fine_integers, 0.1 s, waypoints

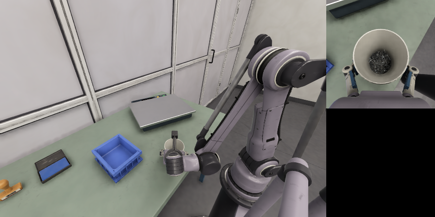R 286 68 46, 42 -61 -67, -82 -57 0, 81. Camera 58 412 548, 55 -64 -53, -76 -65 0
28578,6829,4634,22824,-11926,10042,8098

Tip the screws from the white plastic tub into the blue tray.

28606,6810,4381,23009,-11834,9959,7136
